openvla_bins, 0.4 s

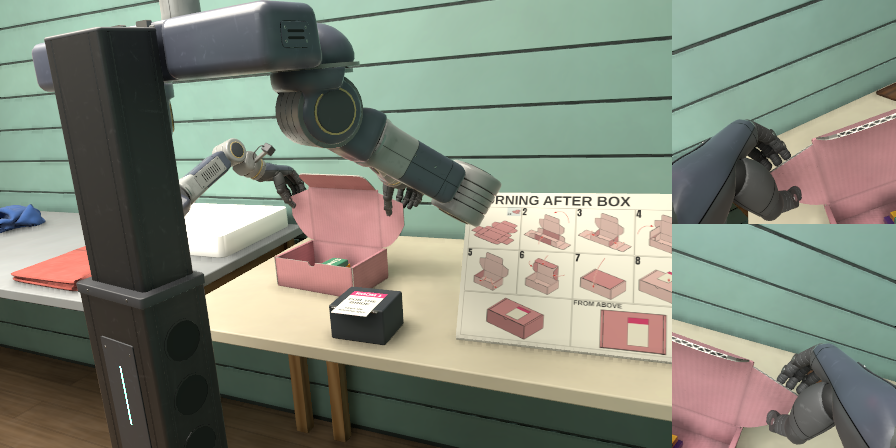R 147 -44 1451, -4 78 63, 60 -48 64, 35, tips 15 22 124, 21 71 126, 4 72 125, -13 73 122, -28 74 109. L -108 -69 1630, 50 83 24, -46 49 -73, 35, tips 15 -22 124, 21 -72 125, 4 -72 125, -12 -72 121, -27 -74 109. Base. Camera 532, -8 -96 -25

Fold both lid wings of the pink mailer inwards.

128 129 128 129 128 128 73 128 131 128 128 123 128 128 124 128 128 125 128 128 124 128 128 129 128 129 128 127 73 128 125 128 128 131 128 128 131 128 128 132 128 128 131 128 128 128 128
